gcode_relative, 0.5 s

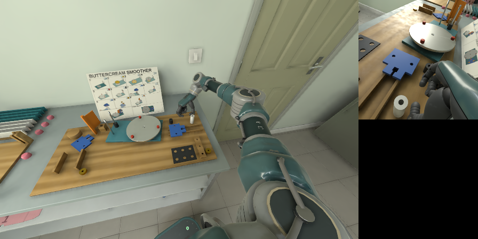R 551 -325 44, -37 9 -92, 23 97 0, 19, tips 17 23 106, 17 70 107, 6 44 74, -10 40 66, -21 39 60. Base. Head -29 46. Camera 125 -44 550, 61 -33 -72, -48 -88 0

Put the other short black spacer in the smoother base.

G91 G1 X4.7 Y15.0 Z34.8 A0.0 B0.1 C-8.7 S18.7
